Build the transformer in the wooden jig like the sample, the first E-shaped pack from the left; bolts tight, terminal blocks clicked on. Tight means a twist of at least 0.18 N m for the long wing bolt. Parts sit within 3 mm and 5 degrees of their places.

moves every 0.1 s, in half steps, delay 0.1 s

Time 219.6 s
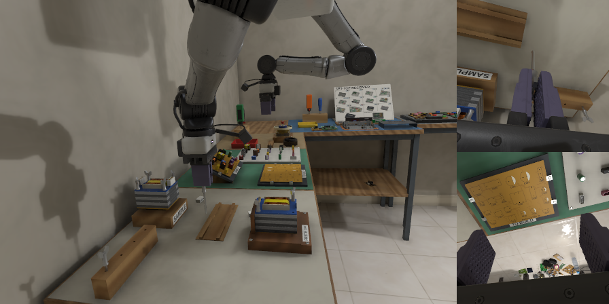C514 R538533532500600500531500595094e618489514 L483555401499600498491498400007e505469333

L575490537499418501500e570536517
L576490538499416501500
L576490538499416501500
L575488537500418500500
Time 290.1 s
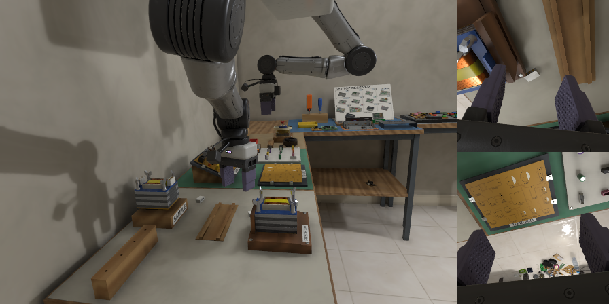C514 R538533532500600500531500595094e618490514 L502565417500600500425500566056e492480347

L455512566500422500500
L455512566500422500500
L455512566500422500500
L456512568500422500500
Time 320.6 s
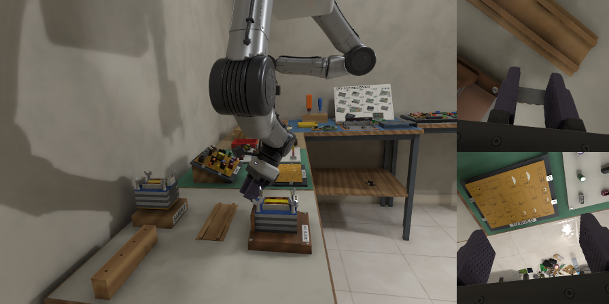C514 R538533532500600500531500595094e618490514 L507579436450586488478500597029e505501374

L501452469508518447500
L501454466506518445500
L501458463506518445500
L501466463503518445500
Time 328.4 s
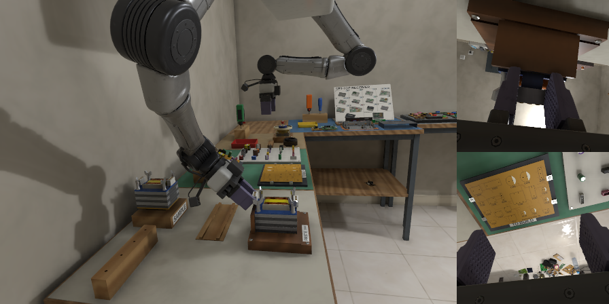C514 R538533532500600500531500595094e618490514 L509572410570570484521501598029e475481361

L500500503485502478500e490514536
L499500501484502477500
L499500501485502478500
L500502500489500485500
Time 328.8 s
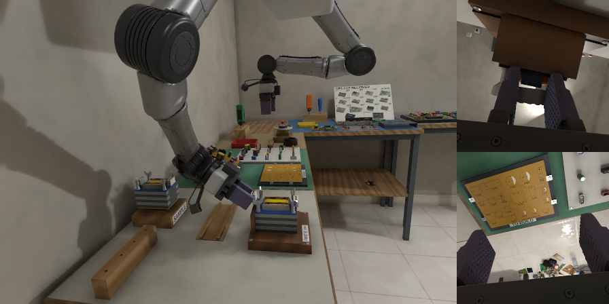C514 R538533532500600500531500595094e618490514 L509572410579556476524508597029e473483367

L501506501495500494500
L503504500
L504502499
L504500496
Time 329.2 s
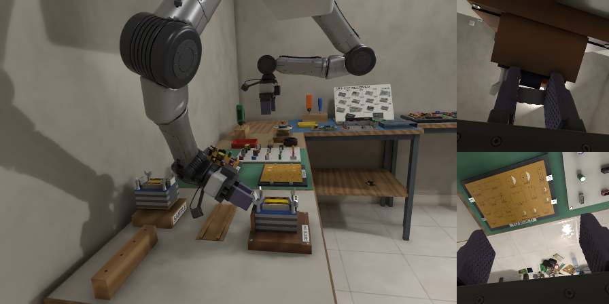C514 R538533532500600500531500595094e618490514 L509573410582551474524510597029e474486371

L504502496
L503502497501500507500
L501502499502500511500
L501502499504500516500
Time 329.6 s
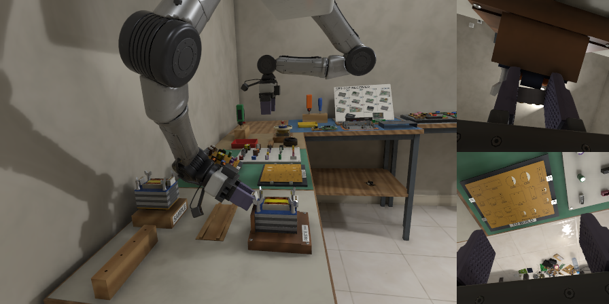C514 R538533532500600500531500595094e618489514 L510573410581553475524510597029e474485370

L501502499504500519500
L500504497504500516500
L499504496502500511500
L499504496500500508500
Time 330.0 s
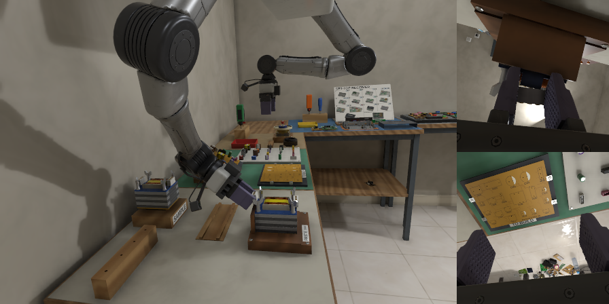C514 R538533532500600500531500595094e618489514 L510572410575562476522510597029e473483366

L497504494503502509500
L497506494510500510500
L497508494517500512500
L497510497517500509500
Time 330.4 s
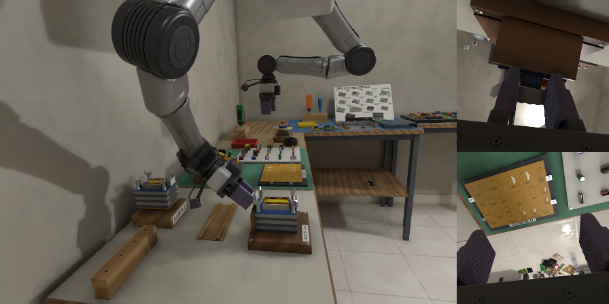C514 R538533533500600500531500595094e618489514 L509572410572567480521506597029e474482364

L497510497512502508500
L497510497
hold
hold
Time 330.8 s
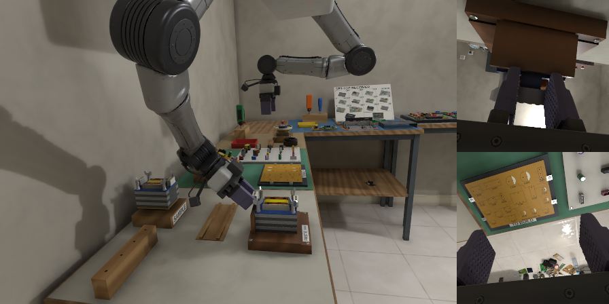C514 R538533532500600500531500595094e618489514 L509572410570570484522500598029e474481361

L499506496501500504500
L499502496
L499500496497500500500
L500498497492502491500
L501498501488502484500
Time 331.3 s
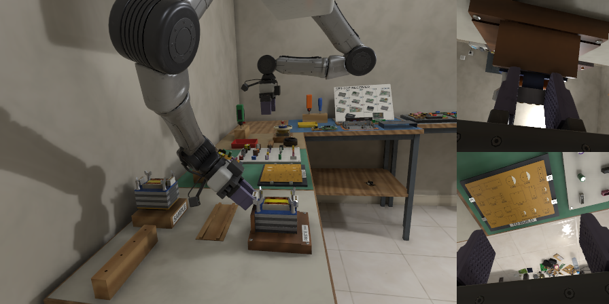C514 R538533532500600500531500595094e618490514 L509572409570569484521501598029e474480361

L500500503485502478500
L499500501484500477500
L499500501485502478500
L500502503491502487500
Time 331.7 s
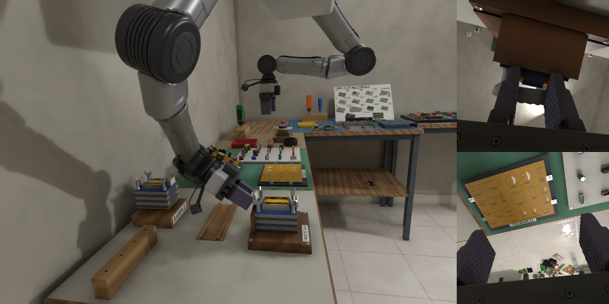C514 R538533532500600500531500595094e618490514 L509572410580556477523508597029e474484367

L500506500495500494500
L501504499
L504502499
L506502500
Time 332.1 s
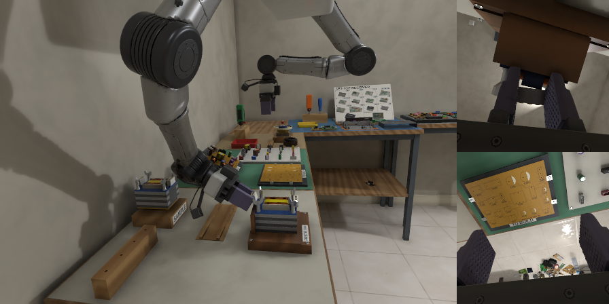C514 R538533532500600500531500595094e618490514 L509573410582551474524510597029e474486370

L506502497
L504502499503500506500
L504502499504500513500
L503502497502500517500e493488487
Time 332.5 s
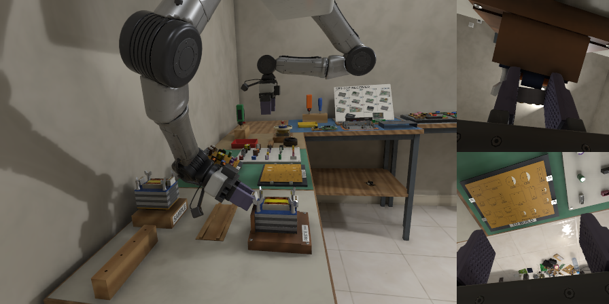C514 R538533532500600500531500595094e618489514 L510573410581553475524510597029e474485370

L503502497502502517500
L502504496502502514500
L502504496504500510500
L500504494503500509500
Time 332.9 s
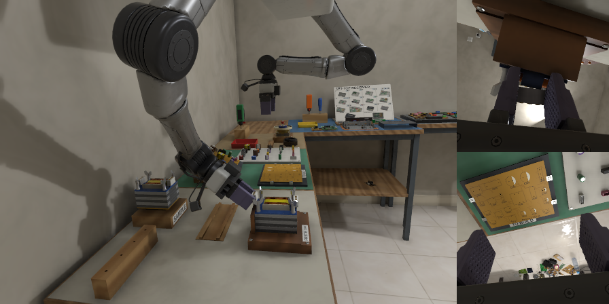C514 R538533532500600500531500595094e618489514 L509572410575561476523510597029e473483367

L499504493503500509500
L499506493510500510500
L500508494517500512500
L499510496515500510500
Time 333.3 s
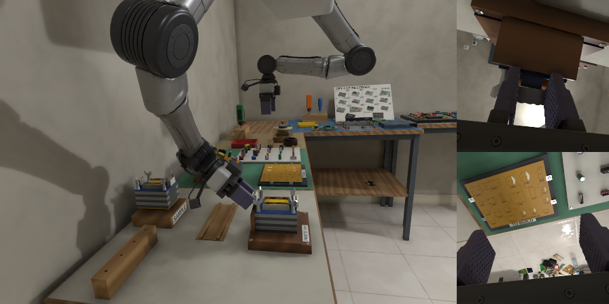C514 R538533533500600500531500595094e618489514 L509572410572567480522506597029e473482364

L500510497510500507500
L500512497505502506500
hold
hold
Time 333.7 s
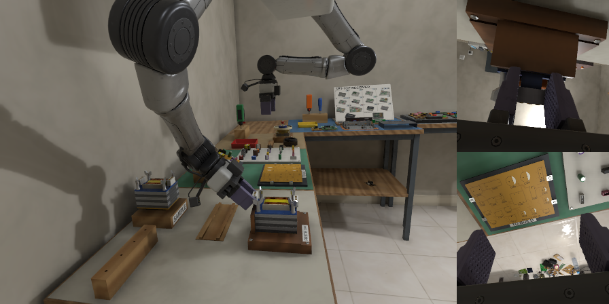C514 R538533532500600500531500595094e618489514 L509572410570570485522500598029e474480362

L500506497500500503500
L500502500501500501500
L500500500502500496500
L501498499502500487500
L503498500505498479500
L503498500507498475500
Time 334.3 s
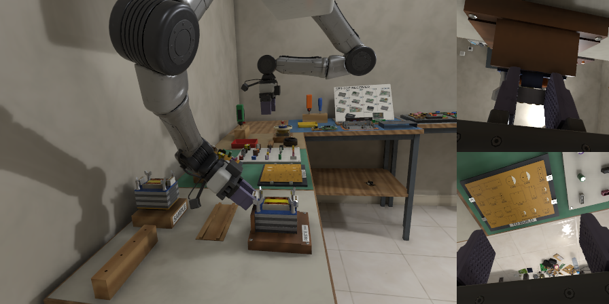C514 R538533532500600500531500595094e618490514 L510572410574566485521498598029e474481362

L501500499505498473500
L501500499505500476500
L501502499503500483500
L501504499
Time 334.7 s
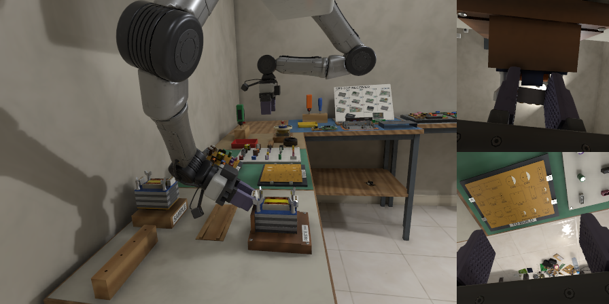C514 R538533532500600500531500595094e618489514 L510572410584554489519491598029e475483365

L501506499
hold
L504502499
hold
L504502499501500507500
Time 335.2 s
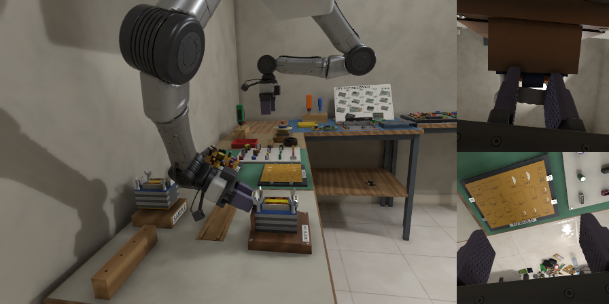C514 R538533532500600500531500595094e618489514 L510573410585551489519490598029e476484366

L504502499504500513500
L503502500505500517500
L503502500504500519500
L503504503502500514500
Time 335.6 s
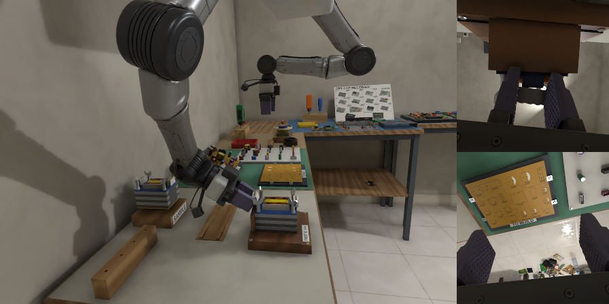C514 R538533532500600500531500595094e618489514 L510573410582557490520489597029e476483363

L503504503503500509500
L503504506503500509500
L503504506501498510500e494494497
L501506507497498514500
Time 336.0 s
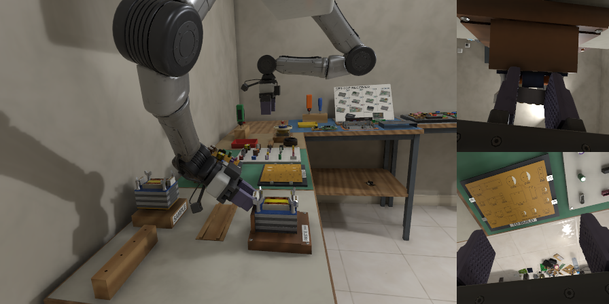C514 R538533532500600500531500595094e618489514 L510572410578562490521490597029e475481361

L501506504489500518500
L501508504490500515500
L500510503493500510500
hold
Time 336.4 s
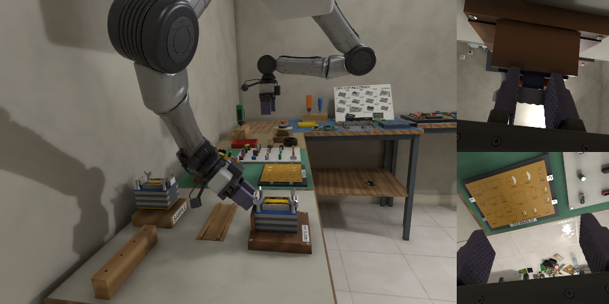C514 R538533532500600500531500595094e618489514 L510572410571569485522498598029e474480361

L500510503500500506500
hold
hold
L500506503
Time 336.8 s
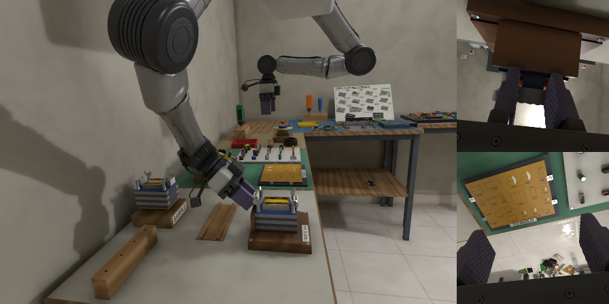C514 R538533532500600500531500595094e618489514 L510572410570569484522500598029e474480362

L501500501500500500500
L501498501502500490500
L501498501504498480500
L499498501505498476500
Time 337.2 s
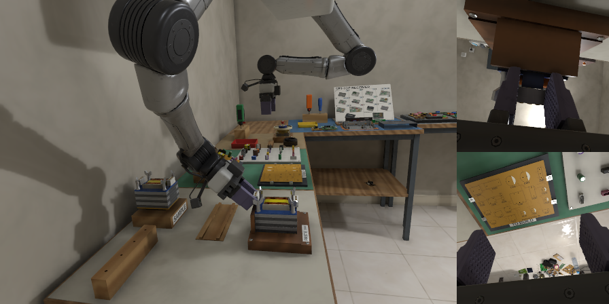C514 R538533532500600500531500595094e618490514 L510572410573566485522498598029e474480362

L499500501504498477500
L500502500502500485500
L501506499500500492500
hold
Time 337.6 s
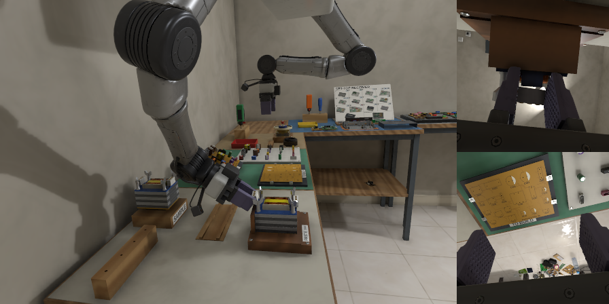C514 R538533532500600500531500595094e618489514 L510572410581557487520493598029e474483364

L503502500
hold
L504502499
L506502497
L507502499
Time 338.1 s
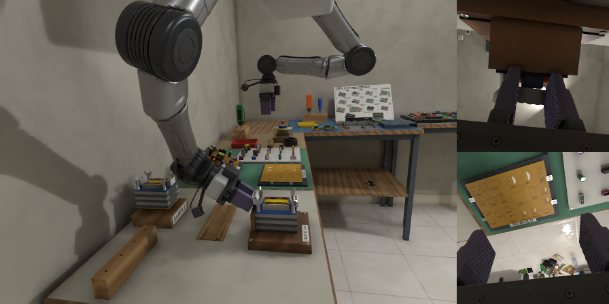C514 R538533532500600500531500595094e618489514 L510573410582556487521493598029e475483365

hold
hold
L501500501503500509500
L501502501505500517500
